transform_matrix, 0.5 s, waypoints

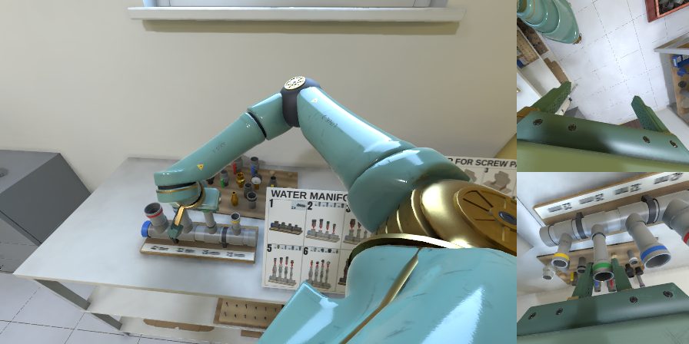R 482 -234 184, 28 -36 -89, 77 63 -1, 31. L 213 580 529, 0 0 -100, 0 100 0, 110. Base. Head -46 40. Camera 106 -61 644, 53 -55 -64, -72 -70 0
right matrix: -0.565 0.775 0.283 0.482 0.686 0.632 -0.361 -0.234 -0.459 -0.010 -0.889 0.184; gripper: 0.031
left matrix: -1.000 0.000 -0.003 0.213 0.000 1.000 0.001 0.580 0.003 0.001 -1.000 0.529; gripper: 0.110
base: 0.000 0.000 0.000
head: -0.800 0.698

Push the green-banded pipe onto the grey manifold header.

right matrix: -0.565 0.774 0.285 0.481 0.686 0.633 -0.360 -0.233 -0.458 -0.008 -0.889 0.154; gripper: 0.000
left matrix: -1.000 0.000 -0.003 0.212 0.000 1.000 0.000 0.580 0.003 0.000 -1.000 0.529
base: 0.000 0.000 -0.001
